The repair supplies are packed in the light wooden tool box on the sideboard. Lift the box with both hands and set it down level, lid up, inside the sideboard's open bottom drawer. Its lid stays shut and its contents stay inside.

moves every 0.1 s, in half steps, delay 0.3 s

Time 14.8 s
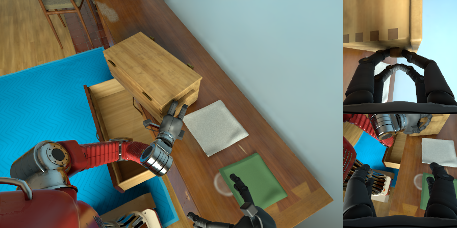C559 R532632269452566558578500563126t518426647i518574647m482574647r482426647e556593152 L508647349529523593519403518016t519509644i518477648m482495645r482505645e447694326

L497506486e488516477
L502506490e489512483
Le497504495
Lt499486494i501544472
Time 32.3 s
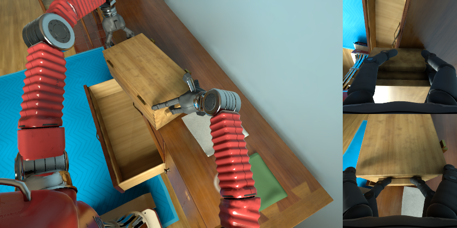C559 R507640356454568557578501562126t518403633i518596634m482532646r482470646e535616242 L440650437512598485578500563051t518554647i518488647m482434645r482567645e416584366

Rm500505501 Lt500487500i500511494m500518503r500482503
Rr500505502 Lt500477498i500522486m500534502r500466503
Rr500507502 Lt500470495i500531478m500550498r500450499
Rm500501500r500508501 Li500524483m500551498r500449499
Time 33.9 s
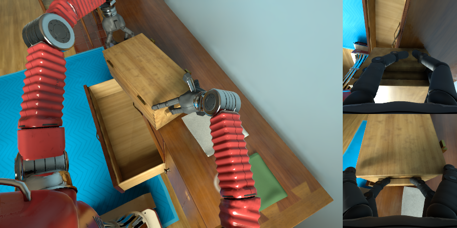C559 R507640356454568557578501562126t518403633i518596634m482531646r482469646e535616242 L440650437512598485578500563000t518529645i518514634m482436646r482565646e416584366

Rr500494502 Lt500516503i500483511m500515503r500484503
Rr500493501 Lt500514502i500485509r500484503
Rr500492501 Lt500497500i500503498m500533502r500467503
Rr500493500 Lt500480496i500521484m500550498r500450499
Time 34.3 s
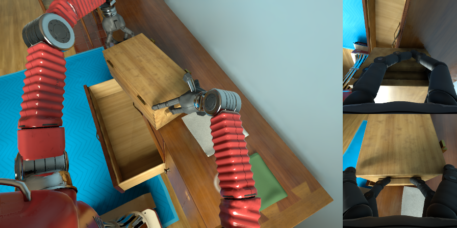C559 R507640356454568557578501563126t518403633i518596634m482532646r482468647e535616242 L440650437512598485578500563002t518531645i518513636m482436646r482566646e416584366

R497496499t500520511i500468512m500531500r500465498 Lt500479495i500522483m500551497r500449498
R498494496t500528513i500470512m500534500r500456495 Lt500487496i500513490
R500490496t500524511i500478509m500533499r500452491 Lt500496499i500503498m500547498r500453499
R503492494t500508504i500495504m500520498r500473493 Lt500504501i500496504m500535501r500465502
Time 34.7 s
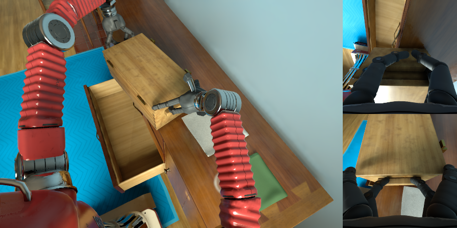C559 R507640356454568557578501563126t518403633i518596635m482533647r482465647e535616242 L440650437512598485578500563000t518528645i518516633m482436646r482565646e416584366

R505492493501500502500t500499501m500511499r500496501 Lt500511502i500488508m500523503r500477503
R503492494504500503500i500502502r500507505 Lt500518502i500480511m500511502r500489502
R502494495506500503500i500501500r500510505 Lt500508501i500491505m500523503r500477503
R500494496507500505500 Lt500490498i500510492m500540500r500460501
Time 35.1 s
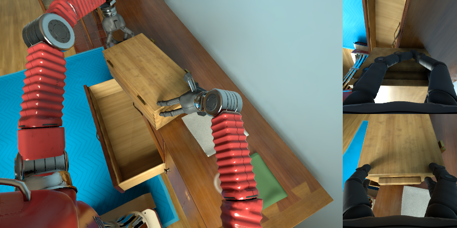C559 R508639355454568557578501562126t518428646i518572646m482571647r482416641e536616241 L440650437512598485578500563000t518528645i518516634m482436646r482565646e416584366

R503494496507500505500 Lt500478495i500523482m500551497r500449498
R501494497506498503500 Lt500482496i500520485r500449498
R501496497505498502500 Lt500491498i500508495
R499496498 Lt500500501i500499503m500541500r500458501
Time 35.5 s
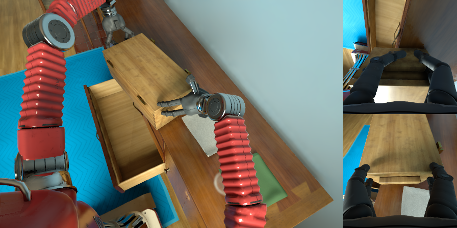C559 R508638354452564560578500563126t518426646i518573647m482574646r482425646e538618239 L440650437512598485578500563008t518533646i518510637m482436646r482566646e416584366

Lt500507502i500492507m500529502r500471503
Lt500515502i500484510m500517503r500483503
Lt500516501i500483509m500513502r500486502
Lt500499500i500501499m500531502r500468503
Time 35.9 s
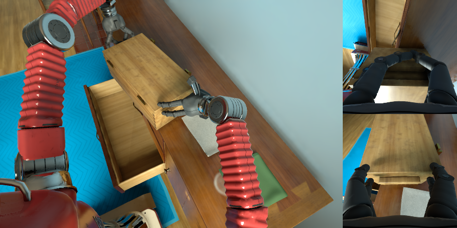C559 R509638354450561561577499563126t518426646i518574647m482574646r482426646e540620238 L440650437512598485578500563000t518527645i518517633m482436646r482566646e416584366

Lt500482496i500519485m500548498r500451499
Lt500478496i500523483m500551497r500449498
Lt500486497i500514489
Lt500496499i500503499m500547498r500453499
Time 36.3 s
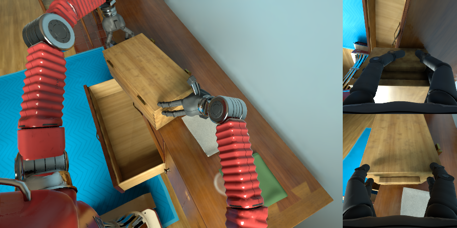C559 R509638354450561561577499563126t518426646i518574647m482574646r482426646e540620238 L440650437512598485578500563016t518538646i518506640m482436646r482566646e416584366

Lt500504501i500496504m500535501r500465502
Lt500511502i500488508m500523503r500477503
Lt500518502i500481511m500511502r500489502
R497500499 Lt500508501i500491505m500523503r500477503
R496502502 Lt500490498i500510493m500540501r500460501
R496502505 Lt500478495i500523482m500551497r500449498
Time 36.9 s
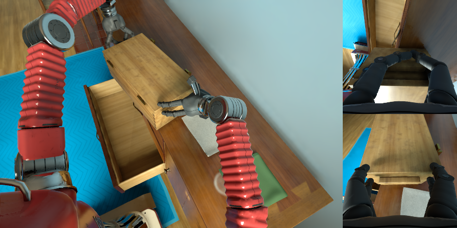C559 R509638354450561561577499563126t518426646i518574647m482574646r482426646e540620238 L440650437512598485578500563000t518530645i518514635m482436646r482566646e416584366

R494502506 Lt500482496i500520485
R493500504 Lt500491498i500509494
R495500503 Lt500500501i500499502m500541500r500458501
Lt500507502i500492506m500529502r500471503
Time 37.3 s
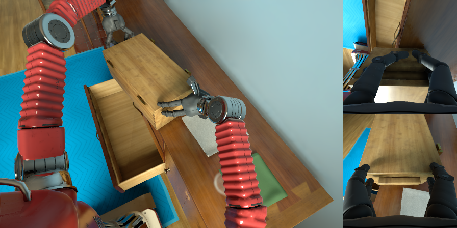C559 R508639355450561561577499563126t518426646i518574647m482574646r482426646e539620238 L440650437512598484578500563000t518529645i518514634m482436646r482566646e416584366

Lt500515502i500485509m500517502r500483503
Lt501516502i500483510m500513503r500486503
Lt501499500i500501500m500531502r500468503
Lt500481496i500519486m500548498r500451499
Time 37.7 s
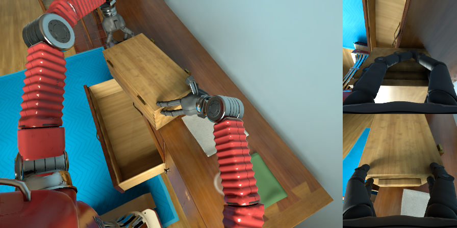C559 R507639356450561561577499563126t518426646i518574647m482574646r482426646e538620239 L440650437512598484578500563000t518528645i518516634m482436646r482566646e416584366

Lt500478495i500523482m500551497r500449498
Lt500487496i500514488
Lt500498500i500502499m500545499r500455500
Lt500505501i500494504m500533501r500467502
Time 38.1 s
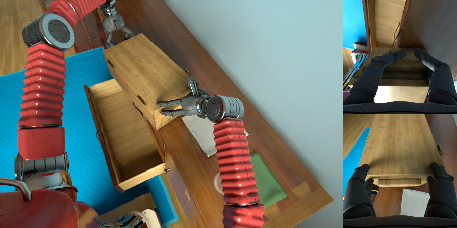C559 R507639356450561561577499563126t518426646i518574647m482574646r482426646e538620239 L440650437512598485578500563007t519533646i518510638m482436646r482565646e416584366

Lt500513503i500487509m500520503r500479503
Lt500520502i500479512m500508502r500492502
Lt500504501i500495503m500526503r500474503
Lt500486497i500514489m500544499r500456500
Lt500476495i500525481m500551497r500449498
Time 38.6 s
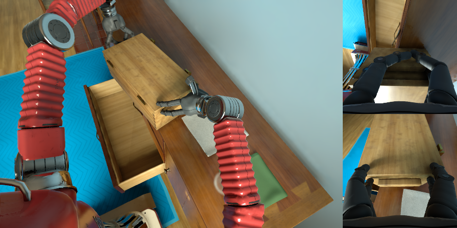C559 R507639356450561561577499563126t518426646i518574647m482574646r482426646e538620239 L440650437512598485578500563003t518531646i518513636m482436646r482566646e416584366

Lt500483496i500518486r500449498
Lt500493498i500506496
Lt500501500i500498503m500539500r500461501
Lt500509502i500490508m500527503r500473503
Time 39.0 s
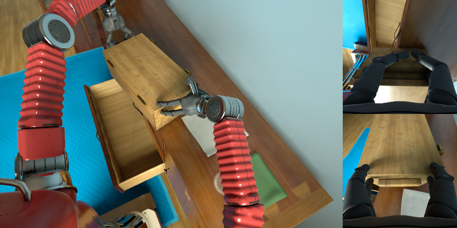C559 R507639356450561561577499563126t518426646i518574647m482574646r482426646e538620239 L440650437512598485578500563000t518527645i518516633m482436646r482565646e416584366

Lt500517502i500483510m500514502r500485502
Lt500513502i500486508m500517503r500483503
Lt500495499i500505496m500535501r500465502
Lt500479496i500521484m500551497r500449498
Lr500449498
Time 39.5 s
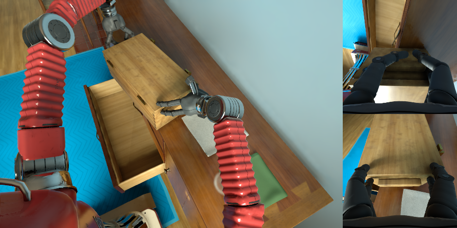C559 R507639356450561561577499563126t518426646i518574647m482574646r482426646e538620239 L440650437512598485578500563016t518538646i518507640m482435646r482566646e416584366

Lt500489497i500512491
Lt500498500i500502500m500544499r500455500
Lt500505501i500494505m500533502r500467502
Lt500513502i500487509m500520503r500479503
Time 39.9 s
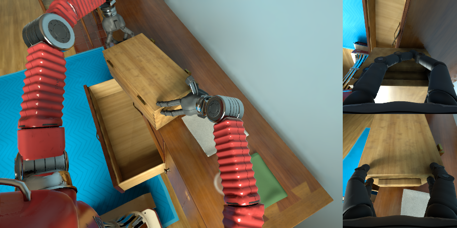C559 R507639356450561561577499563126t518426646i518574647m482574646r482426646e538620239 L440650437512598485578500563000t518527644i518517632m482436646r482565646e416584366

Lt500520502i500479512m500508502r500492502
Lt500505501i500495503m500526503r500474503
Lt500486497i500514489m500544499r500456500
Lt500476495i500525481m500551497r500449498
Lt500483496i500518486r500449498
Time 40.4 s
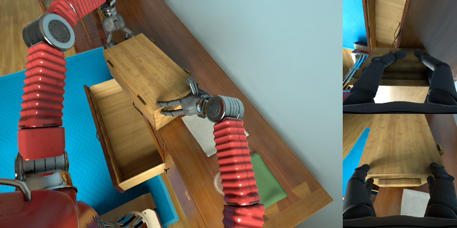C559 R507639356450561561577499563126t518426646i518574647m482574646r482426646e538620239 L440650437512598485578500563023t518542647i518503642m482435646r482566646e416584366

Lt500493498i500506496
Lt500501501i500498503m500539501r500461502
Lt500509502i500490507m500526502r500473503
Lt500516502i500483510m500514502r500485502
Lt500515502i500484509m500513502r500486503
Lt500498499i500502498m500531502r500468502
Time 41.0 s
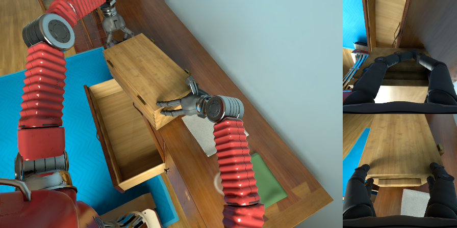C559 R507639356450561561577499563126t518426646i518574647m482574646r482426646e538620239 L440650437512598485578500563000t518527644i518517633m482436646r482566646e416584366

Lt500480496i500520485m500549498r500451499
Lt500478495i500523482m500551497r500449498
Lt500486497i500514489
Lt500497500i500502500m500546499r500454500
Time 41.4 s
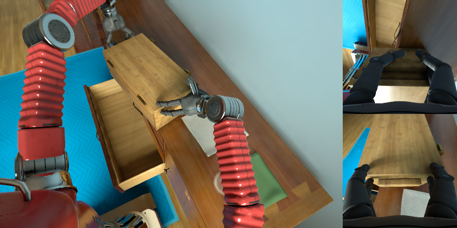C559 R507639356450561561577499563126t518426646i518574647m482574646r482426646e538620239 L440650437512598485578500563023t518541647i518503642m482435646r482566646e416584366

Lt500505502i500495505m500534502r500466503
Lt500512502i500488509m500522503r500478503
Lt500519502i500480511m500509502r500491502
Lt500508501i500491505m500521503r500479503
Lt500490498i500510492m500539501r500461501
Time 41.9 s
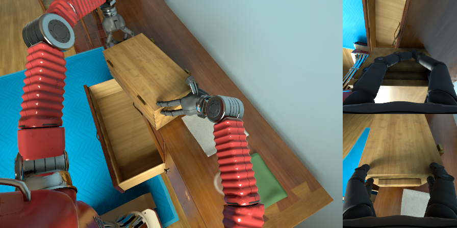C559 R507639356450561561577499563126t518426646i518574647m482574646r482426646e538620239 L440650437512598485578500563000t518529645i518515634m482436646r482566646e416584366

Lt500477495i500524481m500551497r500449498
Li500521484
Lt500491498i500509494
Lt500500501i500499502m500541500r500459501
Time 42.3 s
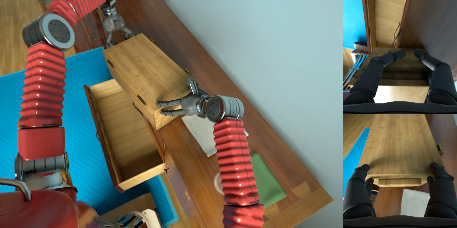C559 R507639356450561561577499563126t518426646i518574647m482574646r482426646e538620239 L440650437512598485578500563009t518534646i518509638m482436646r482566646e416584366

Lt500507502i500492507m500529502r500471503
Lt500515502i500484510m500517502r500483503
Lt500516502i500483510m500513503r500486503
Lt500499500i500501499m500531502r500468503
Lt500481496i500519485m500548498r500451499
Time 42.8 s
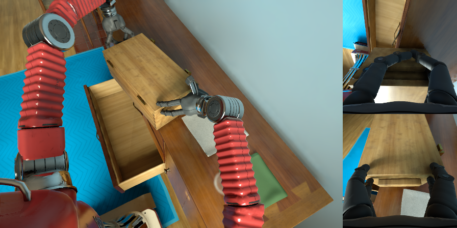C559 R507639356450561561577499563126t518426646i518574647m482574646r482426646e538620239 L440650437512598485578500563000t518530646i518514636m482436646r482566646e416584366

Lt500478495i500523482m500551497r500449498
Lt500487496i500514489
R496496502 Lt500497499i500500501m500546498r500454499
R496496505 L501498497t500511503i500470514m500530502r500470502
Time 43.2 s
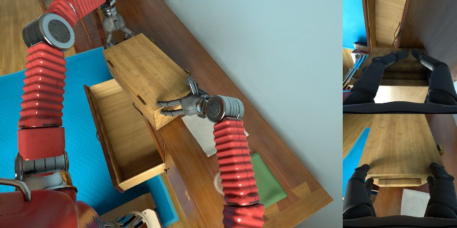C559 R507639356450561561577499563126t518426646i518574647m482574646r482426646e538620239 L440650437512598485578500563000t518528645i518515634m482436646r482565646e416584366

R492496506 L502498495t500524503i500439516m500513501r500486501
R492496506 L503498494t500528502i500434513m500508501r500490501
R490496507 L504498491i500451503m500510501r500488501
R487496509r500501501 L506498490t500509499i500474497m500512501r500486501
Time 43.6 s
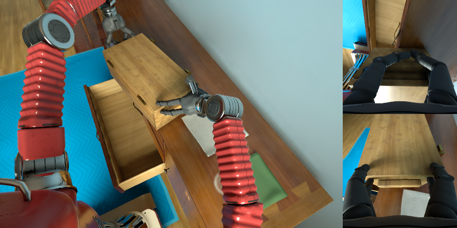C559 R507639356450562561578500563126t518426646i518574647m482574646r482426646e538620240 L440650437512598485578500563010t518531646i518506639m482436646r482566646e416584366

R485496510 L508498489i500489498m500514502r500483502
R483496511 L510498488i500495499m500515502r500481502
Rr500503502 Lm500517502r500479502
Rr500504502 Lm500519502r500476502
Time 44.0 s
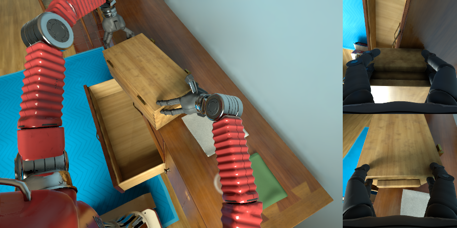C559 R507639357451562561578499562126t518426646i518574647m482574646r482424646e537620240 L440650437511598485578501563092t518555647i518447647m482436645r482567644e416583366

Rr500505502 Lm500520502r500474502
Rm500501500 Lm500522502r500472502
Rr500506502 Lm500524502r500470502
Lm500525502r500468502
Rr500506502 Lm500527502r500466502
Rm500501500r500507502 Lm500528501r500464502
Rr500507503 Lm500530501r500462502
Rr500508503 Lm500532501r500460501
Lm500533501r500458501
Lm500535501r500456500
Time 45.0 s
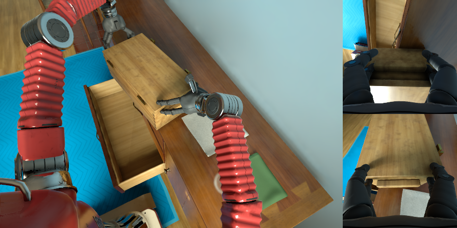C559 R507639357452563561578500563126t518426646i518574647m482574647r482424645e537619241 L440650437511598485578501563096t518556646i518444647m482436645r482566644e416583366

Rr500509503 Lm500536501r500454500
Lm500538500r500453499
Rr500509504 Lm500539500r500451499
R481496512r500510504 Lm500541500r500449499
R480496513 L510496485m500542499r500449498
R477496512 L512496485m500544499
R475496513r500511504 L513496482m500545499r500449498
R473492514m500499500r500511504 L513494482m500547498
R473488514r500511504 L514488484m500548498
R473482514r500511504 L514482484m500549498
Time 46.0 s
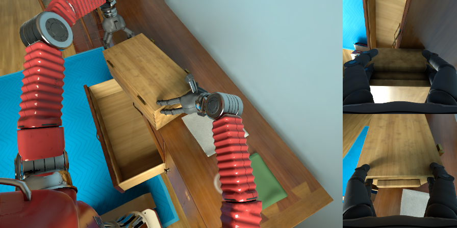C559 R507639357451563560578500563126t518426646i518574647m482575646r482424646e537619241 L440650437511598486578500563096t518556646i518444647m482436645r482566645e415583366

R473474514m500498501 L514476484
R473468514r500512504 L514468484
R473464512507502505500m500497502 L516464483
R473468510 L516462483
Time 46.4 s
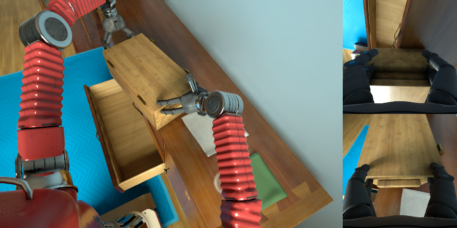C559 R508639357451564559577500564126t518426646i518574647m482576646r482425646e536619241 L440650437511598486577501563096t518556646i518444647m482436645r482566645e415582365

R473474510m500496502r500512504 L516468483
R474478511 L516474483
Rm500495502r500512504
hold
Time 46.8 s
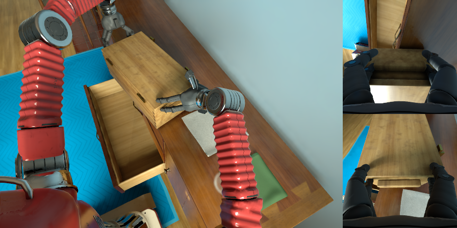C559 R507636357451564559577500564126t518426646i518574647m482576646r482425646e536617242 L440647437510599486577501563096t518556646i518444647m482436645r482566645e415581365

Rm500494502
hold
Rm500493502
Rr500513504
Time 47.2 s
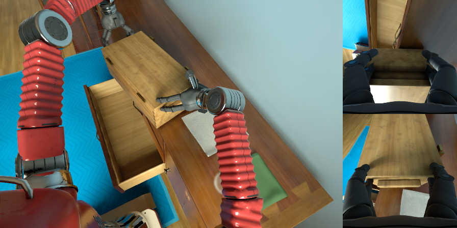C559 R507635357451564559577500564126t518426646i518574647m482576646r482425646e536617242 L440647437510599486577501563096t518556646i518444647m482436645r482566645e415581365

hold
Rm500492503
Rr500514505
hold
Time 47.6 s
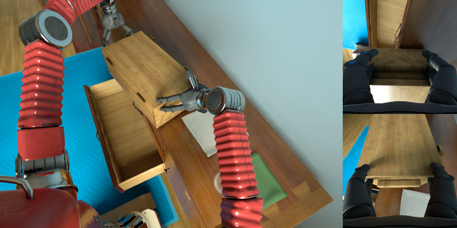C559 R507636357451564560577500564126t518426646i518574647m482576646r482425646e536617242 L440647437510599486577501563096t518556646i518444647m482436645r482566645e415581365

Rm500491503
Rr500515505
hold
hold
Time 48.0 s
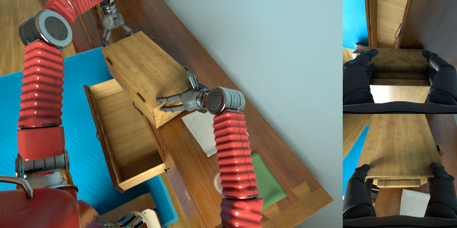C559 R507636357451564560577500563126t518426646i518574647m482576646r482425646e536617242 L440647437510599486577501563096t518556646i518444647m482436645r482565645e415581365

Rm500491504r500516505
Rm500490504
hold
Rr500516505
Rm500489504r500517505
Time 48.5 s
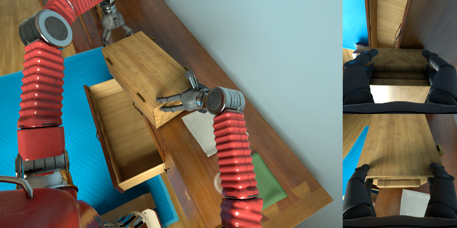C559 R507636357451564560577500563126t518426646i518574647m482575646r482425646e536617242 L440647437510599486577501563096t518556646i518444647m482436645r482565645e415581365

hold
hold
Rm500488504
hold
Rr500518505
Rm500487504
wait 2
Rr500519506
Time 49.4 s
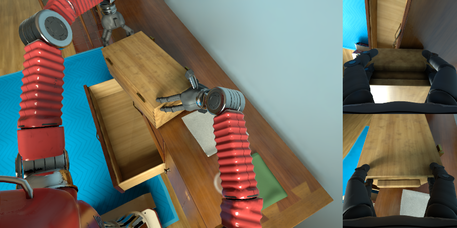C559 R507636357451564560577500563126t518426646i518574647m482575646r482425646e536617242 L440647437510599486577501563096t518556646i518444647m482436645r482565645e415581365

Rm500486504
Rr500520506
hold
Rm500486505
Rr500521506
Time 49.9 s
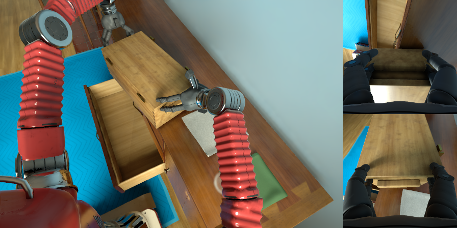C559 R507636357451564560577500563126t518426646i518574647m482575646r482424646e536617242 L440647437510599486577502563096t518556646i518444647m482436645r482565645e415581365

Rm500486505
hold
Rr500521506
Rm500485505
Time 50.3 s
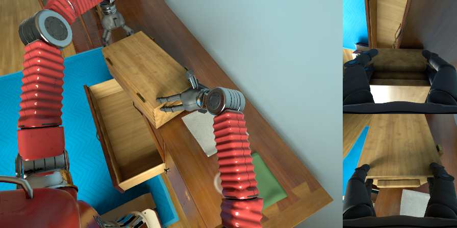C559 R507636357451564560577500563126t518426646i518574647m482575646r482425646e536617241 L440647437510599486577501563096t518556646i518444647m482436645r482565645e415581365

hold
hold
Rr500522507
hold
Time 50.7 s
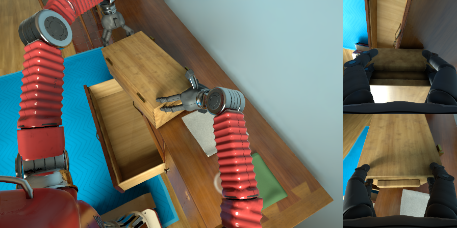C559 R507636357451564560577500563126t518426646i518574647m482575647r482425646e536617242 L440647437510599486577501563096t518556646i518444647m482436645r482565645e415581365

hold
Rr500522506
Rm500485504
hold
Rr500522506
Rm500484505
hold
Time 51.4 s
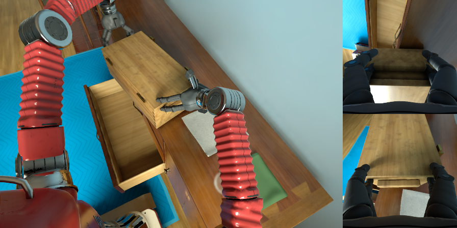C559 R507636357451564560577500563126t518426646i518574647m482575646r482425647e536617242 L440647437510599486577501563096t518556646i518444647m482436645r482565645e415581365

Rr500523505
hold
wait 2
Rm500483505
hold
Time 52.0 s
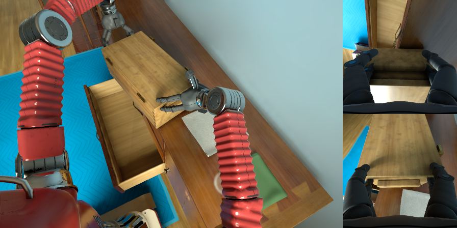C559 R507636357451564560577500564126t518426646i518574647m482575646r482426646e536617242 L440647437510599486577501563096t518556646i518444647m482436645r482565645e415581365

Rr500523506
hold
hold
Rm500482505
hold
Rm500482506
hold
Rr500523507
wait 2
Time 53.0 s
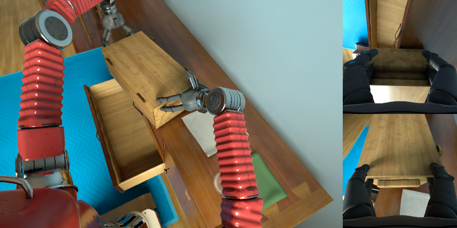C559 R507636357451564560577500563126t518426646i518574647m482574646r482426646e536617242 L440647437510599486577501563096t518556646i518444647m482436645r482565645e415581365

hold
Rm500483505
hold
Rr500524506
R466476509 L513472477
R460472505506500503500m500483504 L507466474
R453464500e498486501 L501460468
R446462497 L496458466
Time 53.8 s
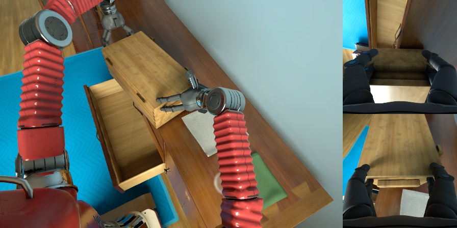C559 R507636357451564560577500563126t518426646i518574647m482574647r482426647e536617241 L440647437510599486577501563096t518556646i518444647m482436645r482565645e415581365

R439462492 L491458462
R432466486 L485460458494504494500
R421470479509502504500r500523505 L476462454
R413472473509504504500 L469466451497506495500
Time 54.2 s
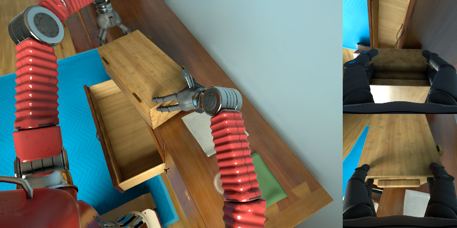C559 R504632354451564559577500564126t518426646i518574647m482574646r482426647e537614240 L436644435510599486577501563096t518556646i518444647m482436645r482565645e412578363

R410476471509504504500m500482506e512484485 L464470449497506495500
R409478469509504504500e509476486 L463474447495506496500
R407482470507504505500e502474492 L459478447495506496500
R407482470507504505500m500481506r500523506 L457480448495506496500
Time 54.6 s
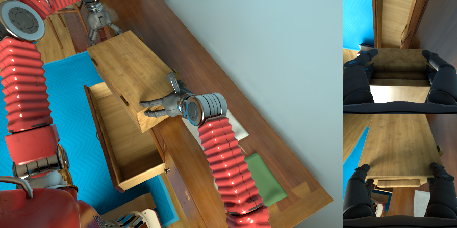C559 R493630348453564561579499562126t518426646i518574647m482575646r482426646e541613235 L428641429510599487579501561096t518556646i518444647m482436645r482565645e403572358

R410484471509504504500 L456482446
R411486473509504504500 L457486448494506494500e464478467
R413488473507504505500 L457488448
R413492473507504505500 L457492448494506497500
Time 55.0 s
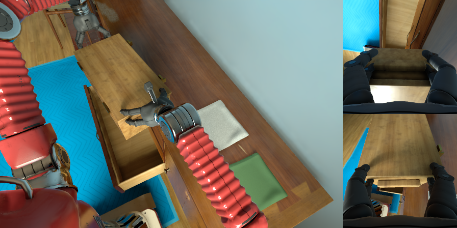C559 R479629339455564562581499559126t518426646i518574647m482575647r482426646e544607231 L416640423509599487581500559096t518556646i518444647m482436645r482565645e394568352

R419504475507504505500e482476514 L460506451
R426518480507504505500e482482517 L467518454495504496500
R436536486m500482505r500524507 L476538459494504497500
R448550491506504503500 L488552464494504497500
